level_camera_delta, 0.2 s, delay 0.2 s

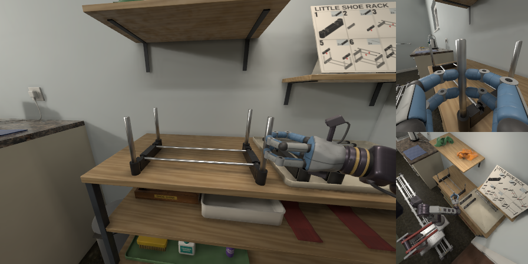R 186 142 341, -80 1 61, 61 2 80, 10, tips 18 -13 130, 18 13 131, -18 14 130, -18 -13 130. Base. Head 7 18. Camera 271, 0 31 95, 100 0 0

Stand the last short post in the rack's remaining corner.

R500511500500500500490t500505497i500490494m500490494r500511493 B500500500 E499500
